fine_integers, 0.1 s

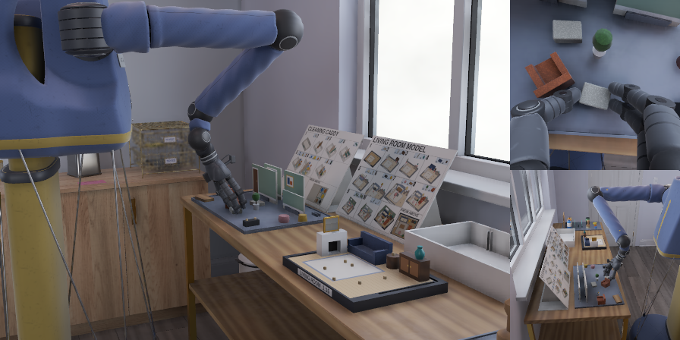R 509 65 35, 44 3 -90, 27 -96 10, 44, tips 0 -34 176, 15 30 177, -15 34 178. Base. Camera 196 -1858 508, 19 96 -18, 98 -20 -2
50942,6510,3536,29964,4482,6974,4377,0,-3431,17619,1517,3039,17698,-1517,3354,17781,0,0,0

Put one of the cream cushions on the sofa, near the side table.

50978,6428,4721,29881,4489,6988,2781,0,-2968,17548,1517,2820,17672,-1517,2863,17709,8,-1,0
